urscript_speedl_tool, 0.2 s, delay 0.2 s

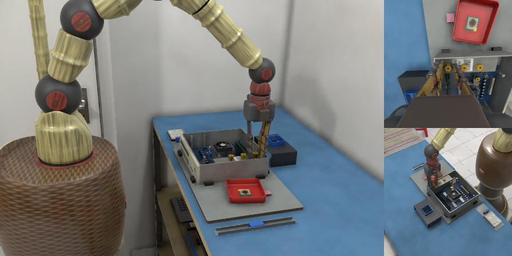R 219 591 1212, 0 100 0, -97 0 -25, 26. Camera 686, 0 39 92, 100 -1 0

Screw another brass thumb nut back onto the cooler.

speedl(in_tool([-0.001, 0.001, 0.003, 0.00, 0.00, 0.00]), a=5)
rq_move(236)
